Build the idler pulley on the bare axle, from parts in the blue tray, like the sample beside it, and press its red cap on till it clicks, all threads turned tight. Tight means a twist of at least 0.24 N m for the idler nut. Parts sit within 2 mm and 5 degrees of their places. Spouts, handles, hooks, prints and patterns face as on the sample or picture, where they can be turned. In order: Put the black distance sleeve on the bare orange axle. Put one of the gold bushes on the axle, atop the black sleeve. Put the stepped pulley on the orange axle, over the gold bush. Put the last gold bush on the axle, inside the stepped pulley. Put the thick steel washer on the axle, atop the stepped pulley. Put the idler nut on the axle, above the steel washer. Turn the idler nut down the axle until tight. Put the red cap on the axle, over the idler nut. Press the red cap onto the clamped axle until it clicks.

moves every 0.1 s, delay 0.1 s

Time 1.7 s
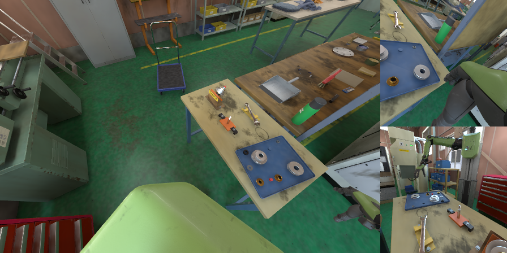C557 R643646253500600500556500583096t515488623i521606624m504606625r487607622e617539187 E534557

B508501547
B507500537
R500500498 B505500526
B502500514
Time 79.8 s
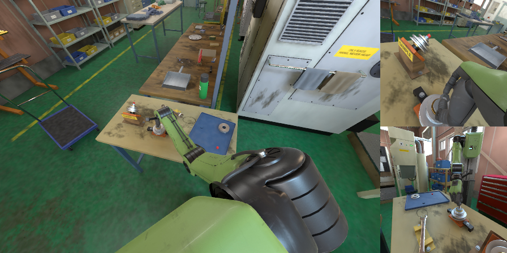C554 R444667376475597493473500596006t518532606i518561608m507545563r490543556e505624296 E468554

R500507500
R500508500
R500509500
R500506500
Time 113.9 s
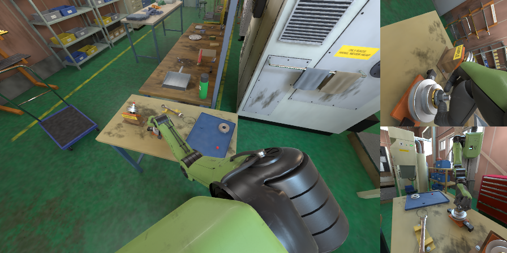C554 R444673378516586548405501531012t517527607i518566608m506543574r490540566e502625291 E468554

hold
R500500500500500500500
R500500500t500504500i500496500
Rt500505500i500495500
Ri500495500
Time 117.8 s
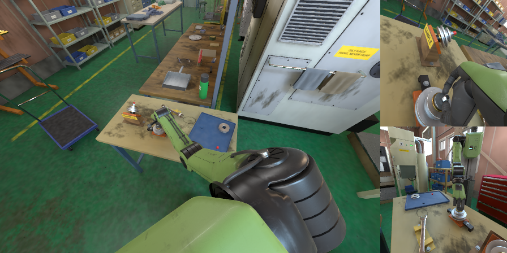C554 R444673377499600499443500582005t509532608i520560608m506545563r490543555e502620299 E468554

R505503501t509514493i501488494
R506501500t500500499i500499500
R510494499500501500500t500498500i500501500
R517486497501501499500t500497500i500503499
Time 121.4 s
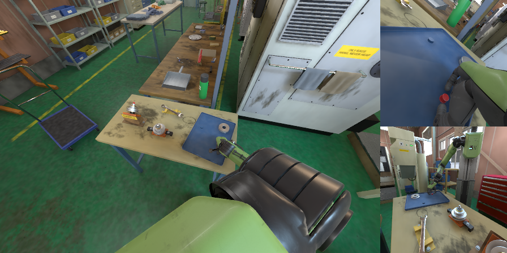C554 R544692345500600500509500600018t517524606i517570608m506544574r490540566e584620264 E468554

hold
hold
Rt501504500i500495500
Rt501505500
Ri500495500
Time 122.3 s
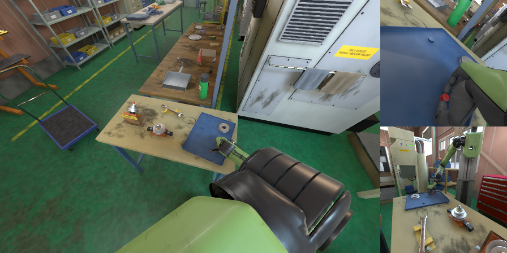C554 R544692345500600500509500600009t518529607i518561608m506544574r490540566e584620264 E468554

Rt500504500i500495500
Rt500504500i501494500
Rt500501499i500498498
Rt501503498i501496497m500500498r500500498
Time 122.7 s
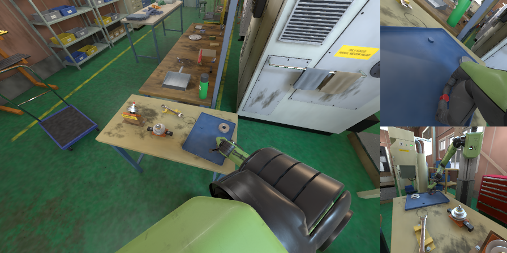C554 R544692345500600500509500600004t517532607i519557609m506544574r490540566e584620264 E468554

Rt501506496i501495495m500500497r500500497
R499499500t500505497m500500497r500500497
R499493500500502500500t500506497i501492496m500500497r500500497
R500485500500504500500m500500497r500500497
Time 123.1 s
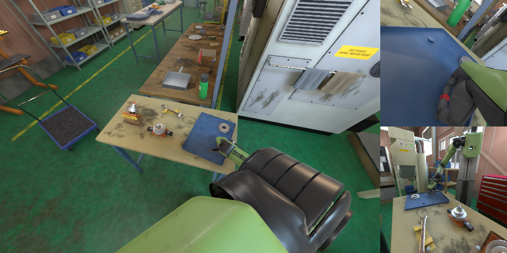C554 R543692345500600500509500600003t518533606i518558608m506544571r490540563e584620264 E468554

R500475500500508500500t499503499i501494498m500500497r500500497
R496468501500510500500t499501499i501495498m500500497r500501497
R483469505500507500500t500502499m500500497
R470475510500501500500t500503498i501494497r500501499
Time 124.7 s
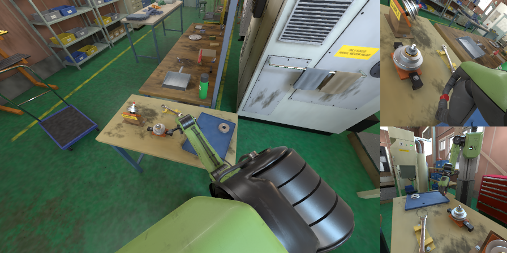C554 R480668366500600500466500594004t518533607i518558609m507545564r490543557e532634282 E468554

R448493516500488500500t500505497
R448494516500488501500
R450495516501489501500
R455497514501491501500
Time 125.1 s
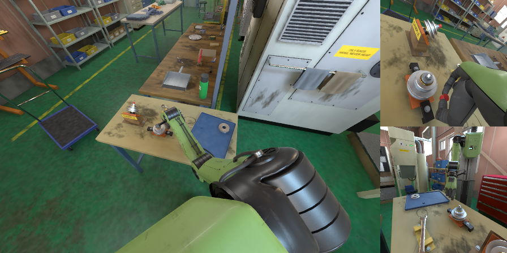C554 R458666373500600500449500586003t518533607i519558609m507545563r490543556e513628291 E468554

R465500511500493500500
R476503507500495500500
R488503503
Rt500503498i500494496
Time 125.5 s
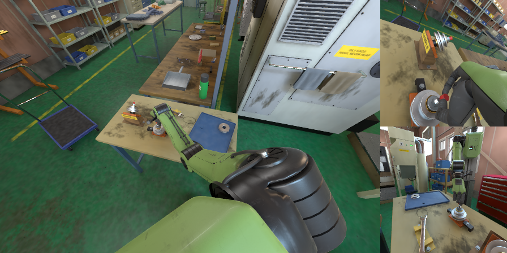C554 R445666377500600500441500581003t518533607i519558609m507545563r490543556e502621298 E468554

Rt500501499i500495497m500500501
Rm500500502r500499502
R500501500m500499503
R500505500503498500500r500499502
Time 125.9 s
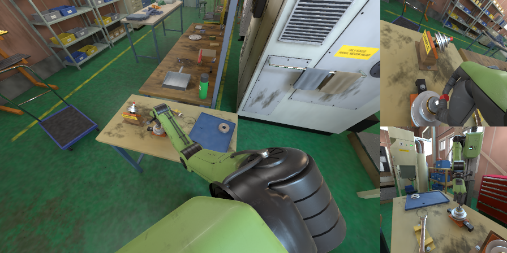C554 R444666377500600500441500581004t518533607i518558609m507545564r490542557e502621299 E468554

R500508500505497500500
R500508499
R500507499t500502498
R500508499501500500500
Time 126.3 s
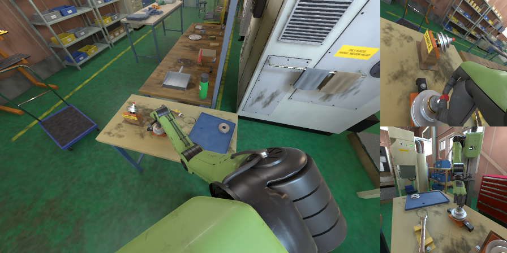C554 R444669377499600504439496579003t518533607i518558609m507544566r490541559e502622297 E468554

R500508500
R500505500500500500500i501494497
Rm500501499
Rt499503499r500501499
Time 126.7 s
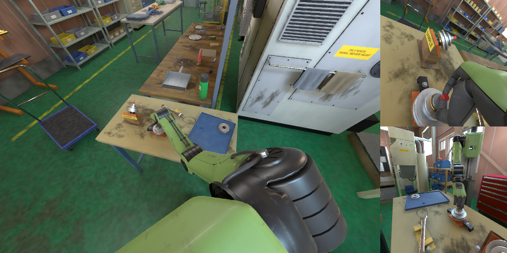C554 R444672377499600505439496579003t518533606i518558608m507544566r490541559e503622297 E468554

hold
Rt500502499i501495498
R500500500t500501499i500498499r500499500
R500499500t501499500i500501500r500499501
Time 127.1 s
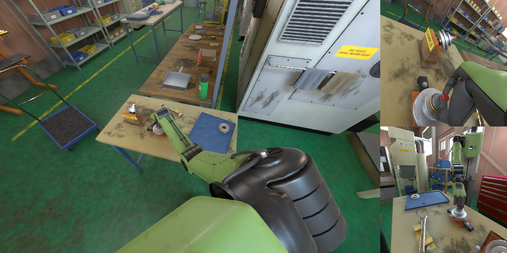C554 R444672377499600505439496579004t518533607i518558609m507545565r490542558e503622297 E468554

R500497500t501497501i500502500
R500495500t500496500i500503500
R500492500t500495501i500504500
R500490500t499498499i499505499m500499504r500499503
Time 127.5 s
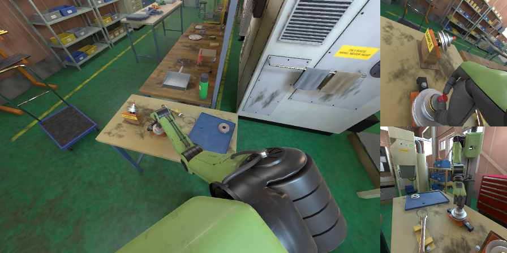C554 R444670377500600505439496579009t518529607i518561609m507545565r490541559e503622297 E468554

R501492498499501500500t499500499m500500506r500499505
R503495496498501500500m500500506r500499505
R505498494498501500500t500501500m500500505r500500504
R506499493498502500500
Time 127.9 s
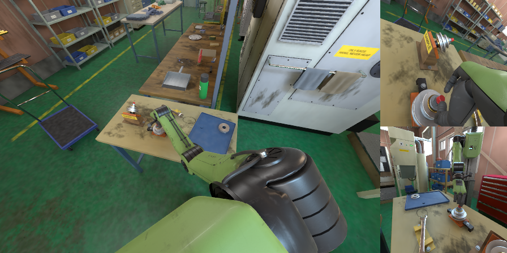C554 R445667376500600503440497580012t517528606i517565608m507544571r490540564e503622296 E468554

R505500494498502500500
R504502496498501499500r500500501
R502502498
hold
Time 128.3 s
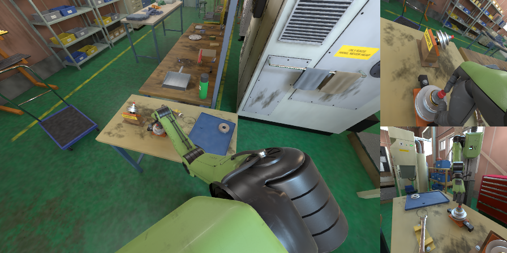C554 R447668374500600500441500581011t518529607i517565608m507544574r490540566e504624295 E468554

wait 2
R500501499
R500503499
R500505498
R500505499
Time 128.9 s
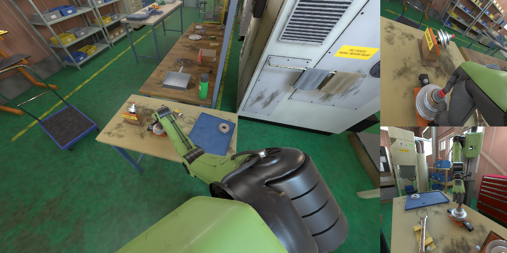C554 R447668373500600500441500581011t518529607i517565608m507544574r490540566e504624295 E468554

R500506499
R501508498
R502511497
R502513497i500500502
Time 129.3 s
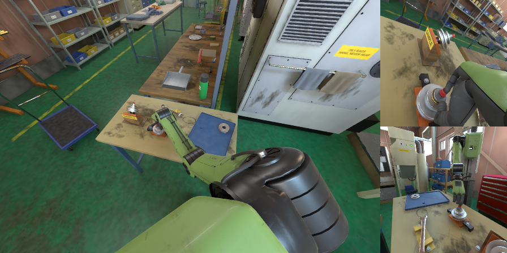C554 R447670374499600501441499581011t518529607i518565606m507544574r490540566e504624295 E468554

R503517496498500499500
R503521495
R504521494i499501504
Ri499501505
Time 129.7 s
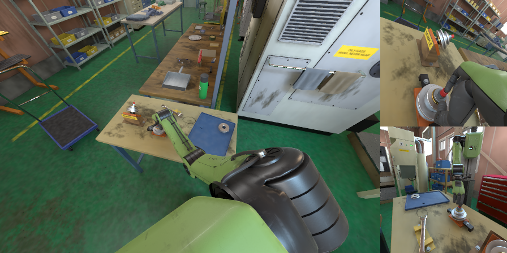C554 R446670374498600503442496581010t518529607i518564604m507544574r490540566e504624295 E468554

Ri499501506
Ri499501507
hold
R504520494496500497500i499502507
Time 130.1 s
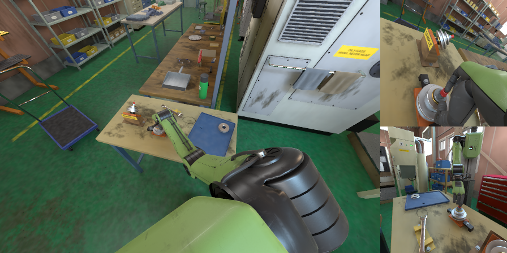C554 R446670374498600503442496581010t518529607i518564605m507544574r490540566e504625295 E468554

R504521495i499502507
Ri499503507
hold
R504517495i499504507
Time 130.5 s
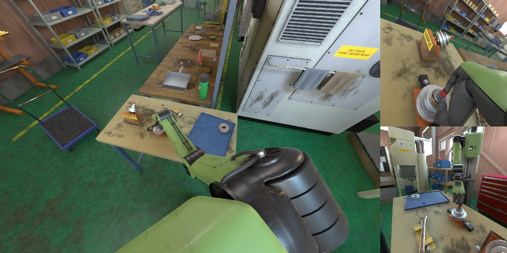C553 R446670375497600504442496581010t518529607i518564606m507544574r490540566e504625295 E468554

R502509497
R501503498i499504507
R501498500
R501492499i499505504
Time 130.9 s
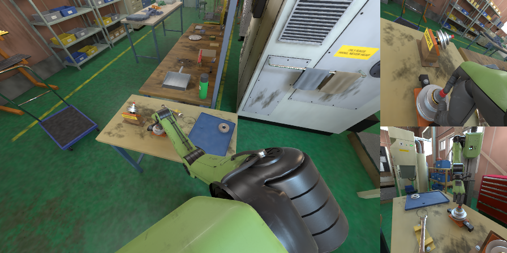C554 R447669374498600501442498581010t518529607i517564610m507544574r490540566e504624295 E468554

R502486498i499504502
R503483496i500500498
R505485494i501497495
R504490494i501497495
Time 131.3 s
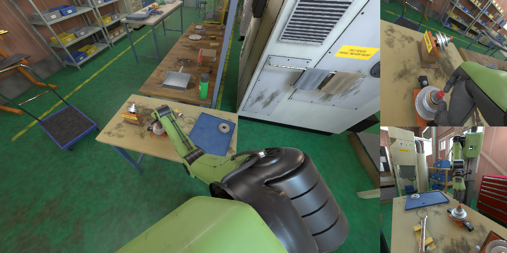C554 R448664372500600500442500581012t518529607i517568613m507544574r490540566e505624294 E468554

R502496497
hold
hold
hold
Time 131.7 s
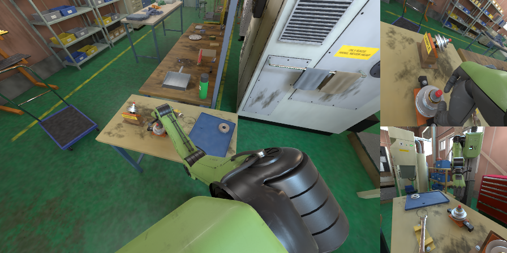C554 R449661371500600500442500581011t518529607i518565608m507544574r490540566e505625293 E468554

R500499498t500499500i500501500
R503494491500499500500t499491500i499510500
R506488482500498500500t497484505i497518506
R510481472500497500500t497483513i497522517
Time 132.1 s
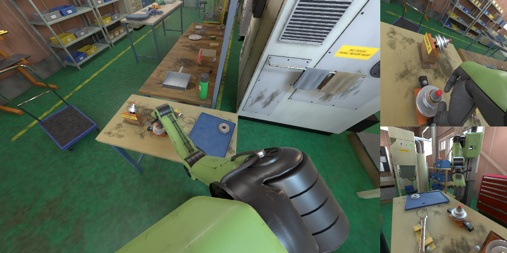C554 R449660369500600500441500581015t517526607i517568608m507544574r490540566e506626292 E468554

R513477466500496500500t499478516i499524515
R511480470500496500500t502475510i501518507
R507486479t502481503i501510500
R503494489t499490500i500506499
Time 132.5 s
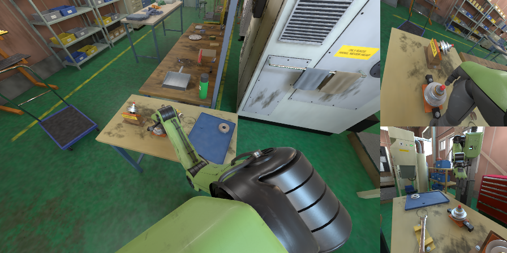C554 R454652357500600501437499578059t516498624i515599625m507544574r490540566e508630283 E468554

R501499497i500504499
hold
hold
hold
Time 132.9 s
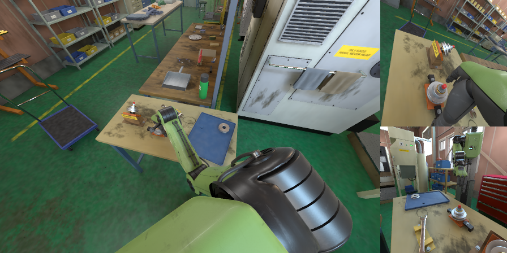C554 R455650354500600500437500577072t515488623i515606624m507544574r490540566e509631281 E468554

hold
hold
hold
hold
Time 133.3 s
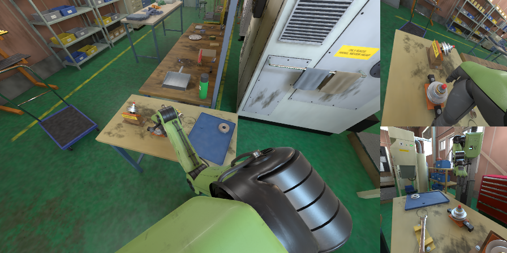C554 R455650354500600500437500577072t515488623i515606624m507544574r490540566e509631281 E468554

hold
hold
hold
hold
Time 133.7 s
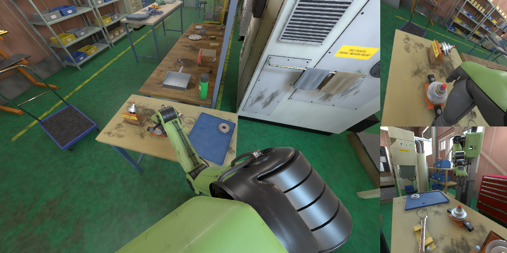C554 R455650354500600500437500577072t515488623i515606624m507544574r490540566e509631281 E468554

done
